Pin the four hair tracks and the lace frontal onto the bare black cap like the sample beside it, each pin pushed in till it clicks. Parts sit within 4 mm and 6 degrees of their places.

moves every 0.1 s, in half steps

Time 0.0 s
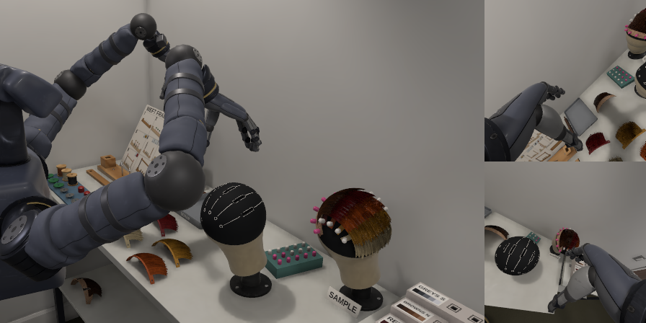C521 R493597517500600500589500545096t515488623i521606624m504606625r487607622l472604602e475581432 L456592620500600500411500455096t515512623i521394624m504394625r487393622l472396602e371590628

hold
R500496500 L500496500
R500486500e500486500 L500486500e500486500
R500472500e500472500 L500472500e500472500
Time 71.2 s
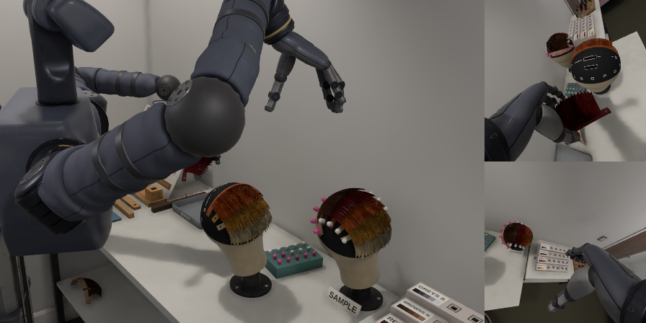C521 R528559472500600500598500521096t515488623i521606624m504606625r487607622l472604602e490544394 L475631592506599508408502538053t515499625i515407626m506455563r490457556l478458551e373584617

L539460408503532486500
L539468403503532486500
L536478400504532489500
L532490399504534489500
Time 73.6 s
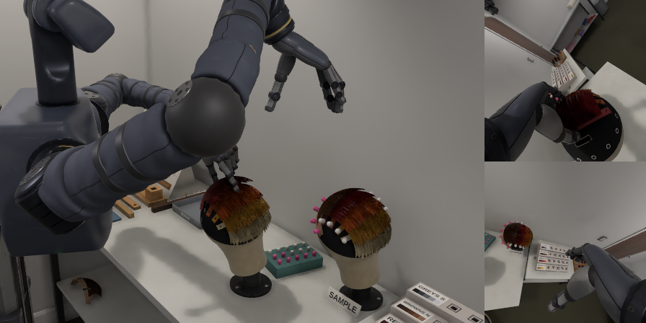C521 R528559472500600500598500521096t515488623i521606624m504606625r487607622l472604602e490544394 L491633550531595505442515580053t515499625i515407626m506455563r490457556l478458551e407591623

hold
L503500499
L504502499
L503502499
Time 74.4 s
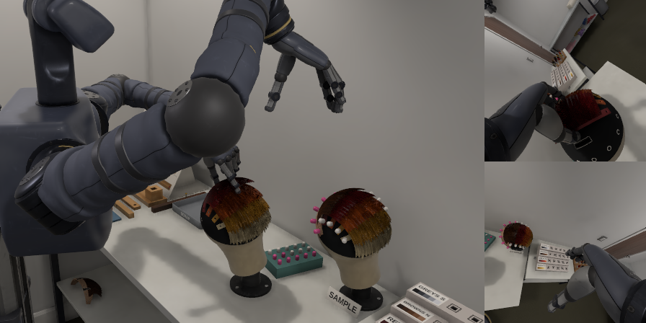C521 R528559472500600500598500521096t515488623i521606624m504606625r487607622l472604602e490544394 L492634550531595505442515580053t516499625i515407626m506455563r490457556l478458551e408591623

hold
hold
L500500500
hold
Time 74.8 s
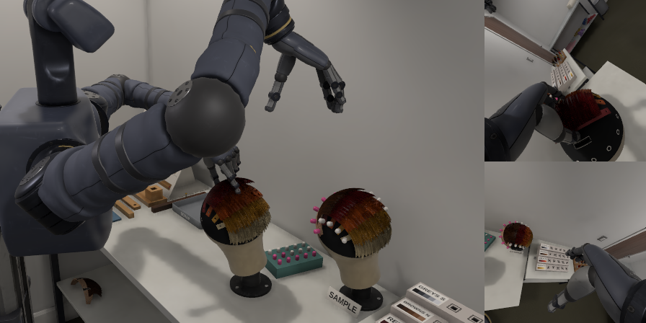C521 R528559472500600500598500521096t515488623i521606624m504606625r487607622l472604602e490544394 L492634550531595505442515580053t516499625i515407626m506455563r490457556l478458551e408592623

hold
Lt499494501i500507501
Lt500499500i500501500
Lt500501500i500499500
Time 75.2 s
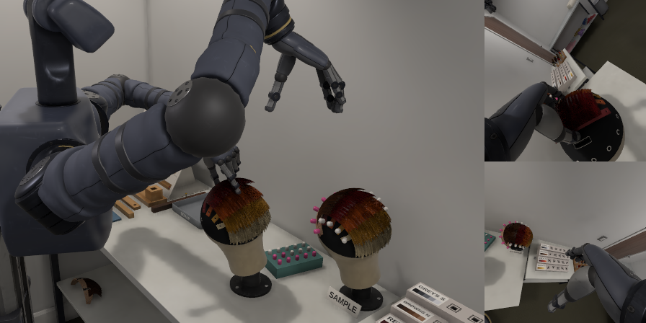C521 R528559472500600500598500521096t515488623i521606624m504606625r487607622l472604602e490544394 L492634550531595505442515580054t516499625i515406626m506455563r490457556l478458551e408592623

Lt500502500i500498500
Lt500503500i500497500
Lt500503500
Lt500503500m500500501r500500501
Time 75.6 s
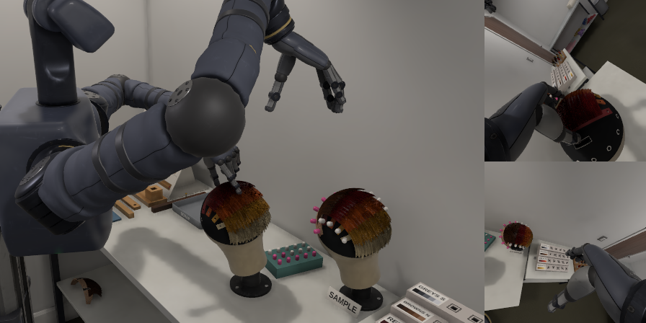C521 R528559472500600500598500521096t515488623i521606624m504606625r487607622l472604602e490544394 L492634550531595505442515580059t516503625i515403626m506455563r490457556l478458551e408592623

Lt500503500i500499500m500501505r500502504l501502503
Li500498500m500502507r500501503l500501503
Lm500501507r500502506l500501504
Lt500501500m500500506r500501504l500501502
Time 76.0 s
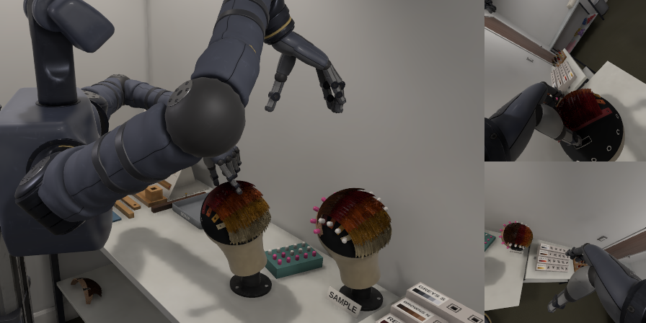C521 R528559472500600500598500521096t515488623i521606624m504606625r487607622l472604602e490544394 L492634550531595505442515580062t515506625i515400626m506457570r490458560l478459554e408592623

Lr500500504l500500502
Lr500500502l500500502
Lm500500501r500500502
Lr500500502l500500502
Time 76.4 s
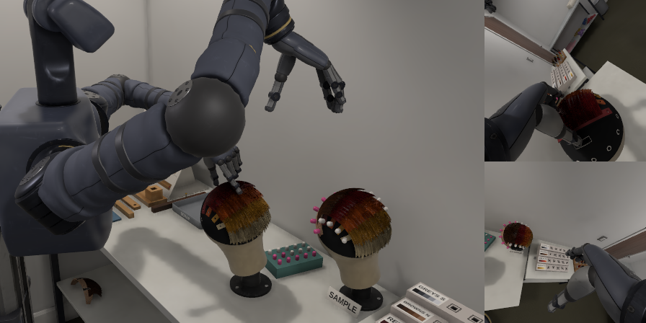C521 R528559472500600500598500521096t515488623i521606624m504606625r487607622l472604602e490544394 L492634550531595505442515580063t515507625i515400626m506457574r490459564l478460557e408592623

Lr500500502
Lr500501501l501500501
Lr500501501
Ll501501501
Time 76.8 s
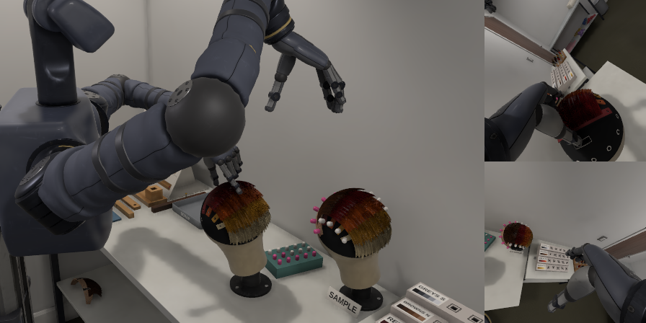C521 R528559472500600500598500521096t515488623i521606624m504606625r487607622l472604602e490544394 L492634550531595505442515580063t515506625i515401626m506457574r490460566l478460558e408592623

hold
hold
hold
hold
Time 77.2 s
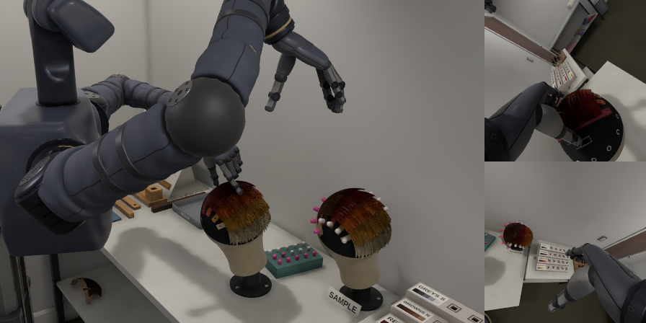C521 R528559472500600500598500521096t515488623i521606624m504606625r487607622l472604602e490544394 L492634550531595505442515580063t515506625i515401626m506457574r490460566l479461559e408592623

hold
hold
hold
hold
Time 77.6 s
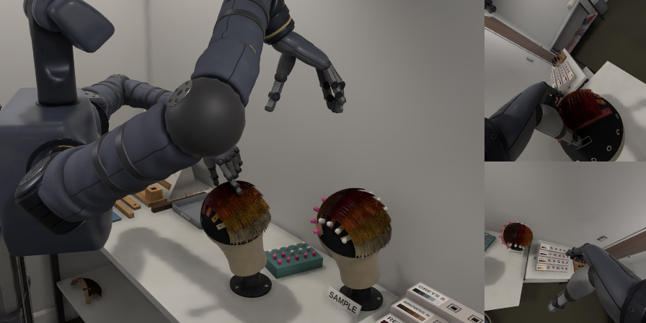C521 R528559472500600500598500521096t515488623i521606624m504606625r487607622l472604602e490544394 L492634550531595505442515580063t515506625i515401626m506457574r490460566l479461559e408592623

hold
hold
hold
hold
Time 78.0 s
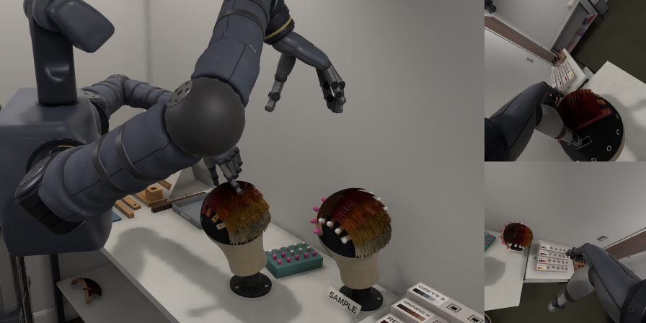C521 R528559472500600500598500521096t515488623i521606624m504606625r487607622l472604602e490544394 L492634550531595505442515580063t515506625i515400626m506457574r490460566l479461559e408592623

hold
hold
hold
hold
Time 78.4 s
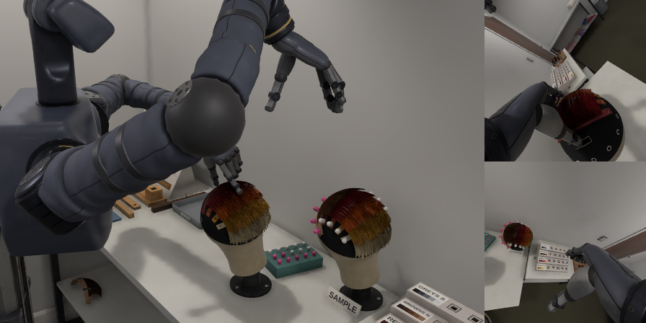C521 R528559472500600500598500521096t515488623i521606624m504606625r487607622l472604602e490544394 L492634550531595505442515580063t515506625i515400626m506457574r490460566l479461559e408592623

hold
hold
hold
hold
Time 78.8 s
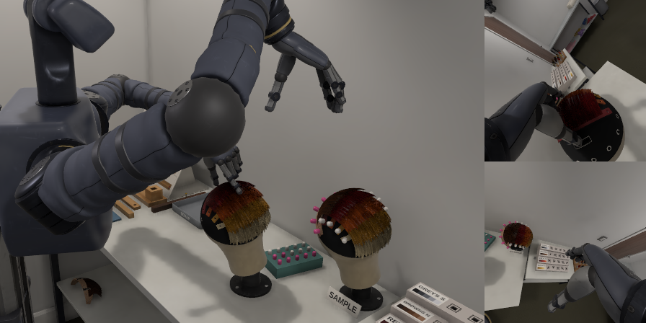C521 R528559472500600500598500521096t515488623i521606624m504606625r487607622l472604602e490544394 L492634550531595505442515580063t515506625i515400626m506457574r490460566l479461559e408592623

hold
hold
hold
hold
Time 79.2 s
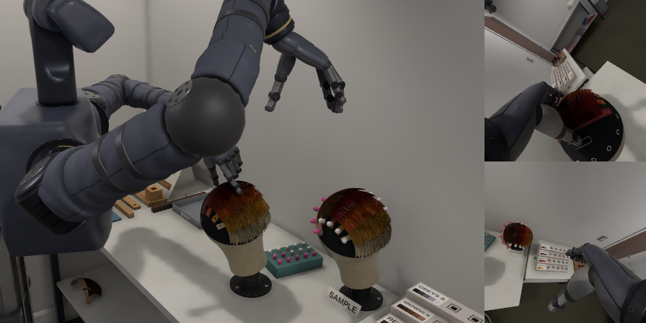C521 R528559472500600500598500521096t515488623i521606624m504606625r487607622l472604602e490544394 L492634550531595505442515580063t515506625i515401626m506457574r490460566l479461559e408592623

L496490501
L490478505
L483466524498498506500
L481460548497498514500
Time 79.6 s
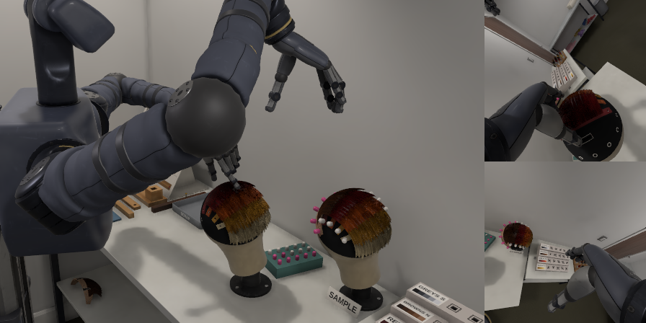C521 R528559472500600500598500521096t515488623i521606624m504606625r487607622l472604602e490544394 L490630552530595505441514579063t515506625i515401626m506457574r490460566l479461559e405590624

L482468574496498516500
L485482595494498517500
L493504604494498517500
L499524604495500515500
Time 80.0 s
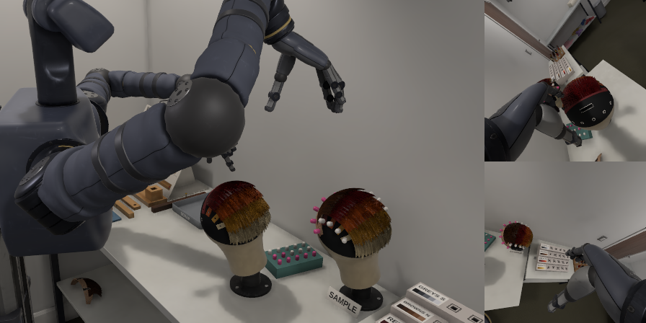C521 R528559472500600500598500521096t515488623i521606624m504606625r487607622l472604602e490544394 L487626568520598502438511578063t515506625i515401626m506457574r490460566l479461559e394587623

L505540598497500514500
L510552591497498514500
L514562586498498512500
L516570580499498510500
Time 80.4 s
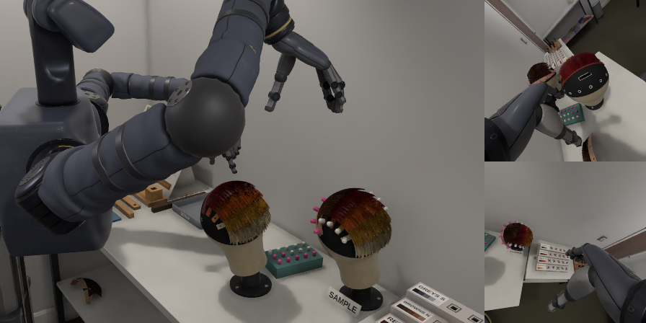C521 R528559472500600500598500521096t515488623i521606624m504606625r487607622l472604602e490544394 L489637591508600499437506577063t515506625i515401626m506457574r490460566l479461559e394588623

L518574574499498510500
L520580569499500508500
L520582562499500508500e543516505
L521586559499498508500e551518501
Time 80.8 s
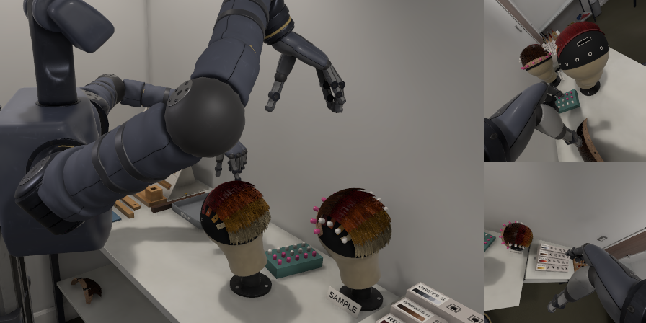C521 R528559472500600500598500521096t515488623i521606624m504606625r487607622l472604602e490544394 L492652604502600497436504577063t515506625i515401626m506457574r490460566l479461559e402592623

L523586553500498506500
L523592549500498506500
L524592545500500506500
L524592540500500506500
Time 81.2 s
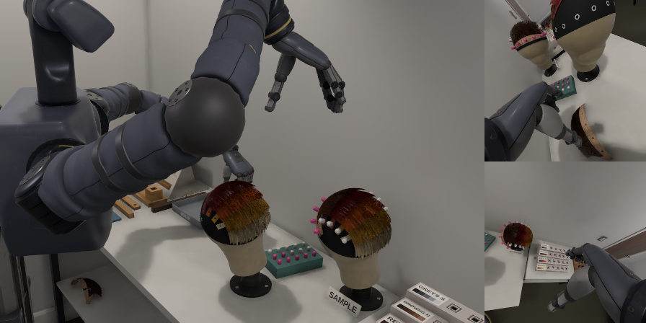C521 R528559472500600500598500521096t515488623i521606624m504606625r487607622l472604602e490544394 L498674616496600496436501576063t515506625i515401626m506457574r490460566l479461559e415599622

L520586533500498506500
L515574524501498504500e553536483
L510552514499500502500
L506532506499500502500
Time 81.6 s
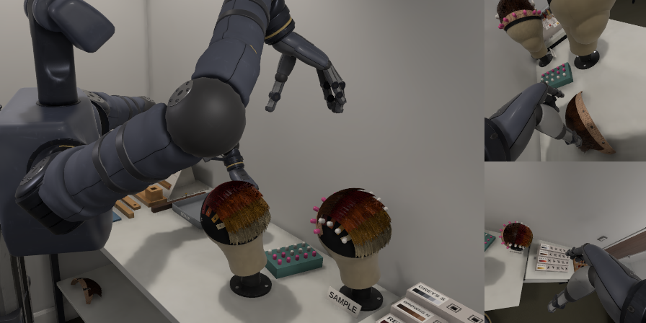C521 R528559472500600500598500521096t515488623i521606624m504606625r487607622l472604602e490544394 L501689622492600495435499576063t515506625i515401626m506457574r490460566l479461559e427607618

L501516503
hold
hold
hold
